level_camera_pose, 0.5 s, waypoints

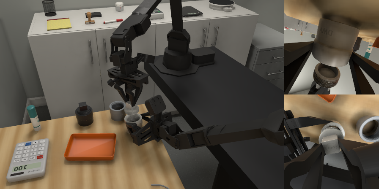R -38 457 620, 11 99 -12, -70 17 69, 24. L -28 525 610, -66 25 71, -73 0 -68, 58. Camera 573, 0 57 82, 100 0 0
R491614405511599488430517569024 L493631403434525571427500432058

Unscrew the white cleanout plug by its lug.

R488611403509599487430516570020 L493632402434525571427500432066
